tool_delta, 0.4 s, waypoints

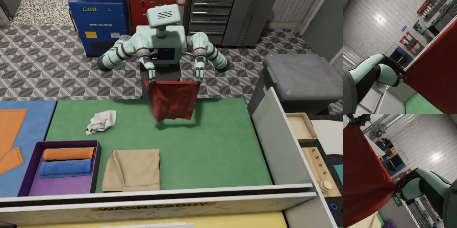R -62 700 676, 4 85 -53, 37 -51 -78, 0, tips 14 34 103, 18 47 105, 4 47 104. L 160 702 692, 4 85 -53, -3 53 85, 0, tips 14 -34 103, 18 -46 105, 3 -45 104. Base. Camera 1953, 4 81 58, 100 -5 0

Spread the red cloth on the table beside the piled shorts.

R497500502500500500501t500504498i499494498m500500499 L503499501500499500501t499494498i500505498m500500500 B500500502
